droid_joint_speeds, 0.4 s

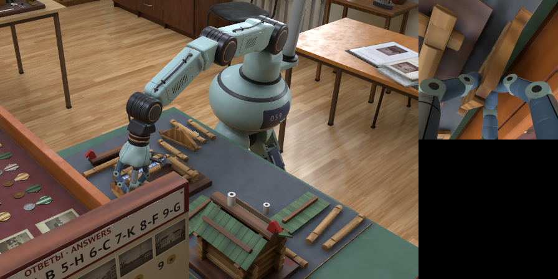R joints 74 71 36 5 57 13, 179 -745 75, 1 -26 -97, 5 -96 26, 10, tips 0 -18 146, 8 8 143, -7 8 143. Torso joints 272. Base. Camera 1205 -1325 965, -65 55 -53, 64 77 2

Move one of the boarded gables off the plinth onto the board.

[-0.07, -0.79, 1.21, 0.00, -0.38, 0.04, 1.00, 0.000, 0.000, 0.000, 0.000, 0.000, 0.000, 0.000, 0.000, 0.000, 0.000, 0.000, 0.000, 0.000]
